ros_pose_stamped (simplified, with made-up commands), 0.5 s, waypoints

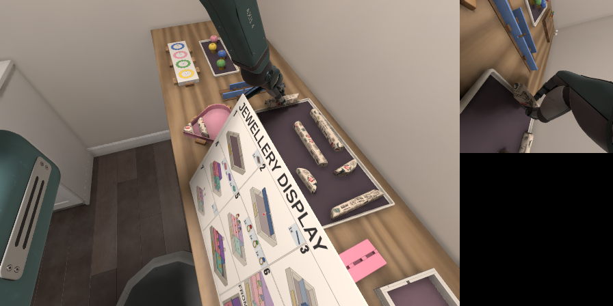R 461 -575 914, -16 -56 -82, 96 -28 0, 8, tips 15 31 124, 15 65 125, 7 43 68. Base. Camera -63 -268 1396, 58 -13 -80, -25 -97 -2
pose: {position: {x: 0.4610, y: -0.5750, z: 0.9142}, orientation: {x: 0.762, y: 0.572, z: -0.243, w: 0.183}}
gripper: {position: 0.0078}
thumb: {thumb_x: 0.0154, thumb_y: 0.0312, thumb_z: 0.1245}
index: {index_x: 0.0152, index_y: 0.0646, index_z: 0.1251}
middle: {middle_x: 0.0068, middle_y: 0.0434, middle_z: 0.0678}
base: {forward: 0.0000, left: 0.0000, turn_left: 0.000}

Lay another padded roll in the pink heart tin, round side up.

pose: {position: {x: 0.4603, y: -0.5753, z: 0.9437}, orientation: {x: 0.762, y: 0.571, z: -0.244, w: 0.181}}
gripper: {position: 0.0000}
thumb: {thumb_x: 0.0160, thumb_y: 0.0393, thumb_z: 0.1225}
index: {index_x: 0.0164, index_y: 0.0564, index_z: 0.1229}
middle: {middle_x: 0.0068, middle_y: 0.0434, middle_z: 0.0635}
base: {forward: 0.0001, left: 0.0000, turn_left: 0.000}
